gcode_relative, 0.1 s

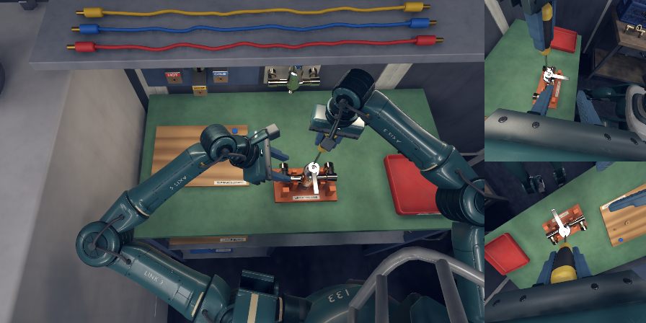R 477 95 317, 0 -1 -100, 4 100 -1, 29. L 390 189 305, 15 -72 -68, -98 -21 0, 46. Base. Camera 88 240 994, 40 7 -91, 19 -98 1

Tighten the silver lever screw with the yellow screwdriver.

T1 G91 G1 X-1.2 Y-0.4 Z-1.1 A-0.1 B0.0 C-8.1 S0.1
